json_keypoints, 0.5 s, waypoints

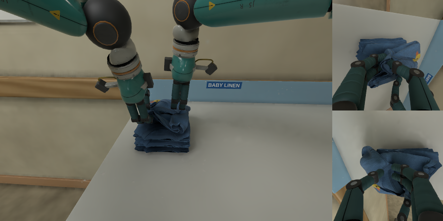R 626 -34 912, 31 6 -95, -95 6 -30, 16, tips 0 -17 144, 12 16 146, -12 16 146. L 575 53 895, 46 -16 -87, 88 -6 48, 0, tips 0 5 141, 12 -9 145, -12 -9 145. Base. Head 0 24. Camera 201 0 1073, 91 0 -41, 0 -100 0
{"right": {"points": [588.9, -41.2, 1025.5, 642.7, -35.1, 917.0, 608.8, -33.0, 906.1], "thumb": [0.0, -16.6, 144.2], "index": [11.5, 16.2, 145.5], "middle": [-11.5, 16.3, 145.8]}, "left": {"points": [519.5, 72.1, 999.6, 583.7, 52.5, 899.6, 566.2, 53.7, 890.1], "thumb": [0.0, 5.0, 141.5], "index": [11.5, -9.0, 144.9], "middle": [-11.5, -8.7, 144.8]}, "base": [0.0, 0.0, 0.000], "head": [0.001, 0.420]}

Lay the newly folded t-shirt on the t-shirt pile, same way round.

{"right": {"points": [615.5, -42.9, 1041.8, 666.6, -36.8, 930.0, 613.1, -33.0, 919.1], "thumb": [0.0, -26.3, 145.0], "index": [11.5, 25.2, 146.2], "middle": [-11.5, 24.6, 146.2]}, "left": {"points": [519.6, 72.1, 999.5, 583.8, 52.5, 899.5, 566.2, 53.7, 890.0], "thumb": [0.0, -15.6, 128.6], "index": [11.5, 10.2, 135.0], "middle": [-11.5, 10.4, 134.8]}}
